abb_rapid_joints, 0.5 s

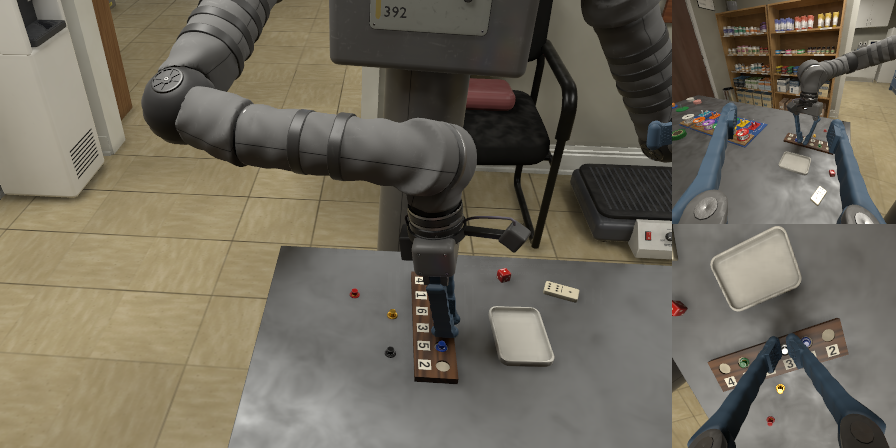R joints 66 12 -85 97 -143 99 -35, 444 80 25, 0 17 -99, 100 -4 0, 8. L joints -14 28 47 124 -93 101 -94, 367 337 273, 52 -85 -7, -84 -50 -20, 124. Camera 1020 59 600, -79 -18 -59, -22 98 -1
T_ROB_R: MoveAbsJ [66.1,12.3,-85.2,96.8,-142.7,99.1,-35.2], vmax, fine, tool0;
T_ROB_R: g_MoveTo 7.8;
T_ROB_L: MoveAbsJ [-14.3,27.7,47.1,123.8,-93.1,100.9,-94.0], vmax, fine, tool0;
T_ROB_L: g_MoveTo 124.0;

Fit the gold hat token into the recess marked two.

T_ROB_R: MoveAbsJ [66.8,12.4,-84.9,97.3,-142.3,99.8,-35.1], vmax, fine, tool0;
T_ROB_R: g_MoveTo 14.9;
